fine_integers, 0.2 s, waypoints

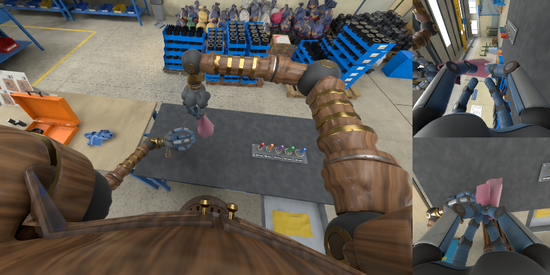R 573 130 1169, -1 -1 -100, -79 -61 1, 7, tips 0 -13 179, 10 -1 180, -2 14 182, -5 1 178. L 526 165 989, 25 -96 14, -66 -27 -70, 31, tips 0 25 179, 26 0 179, 0 -25 179, -25 0 179. Base. Camera 103 13 1742, 50 7 -86, 15 -99 0
57329,12968,116899,28103,-13785,-4,672,0,-1253,17889,951,-98,17965,-181,1379,18161,-537,65,17816,52637,16536,98876,9110,-15919,20337,3094,0,2538,17909,2551,8,17865,-17,-2516,17871,-2500,23,17854,0,0,0

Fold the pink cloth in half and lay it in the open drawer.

57334,12979,116901,28105,-13786,-6,0,0,-137,17277,-773,19,16877,-18,-838,16891,940,-14,16878,52636,16531,98877,9110,-15923,20335,3103,0,2546,17909,2590,7,17883,-16,-2555,17888,-2539,22,17872,7,6,1
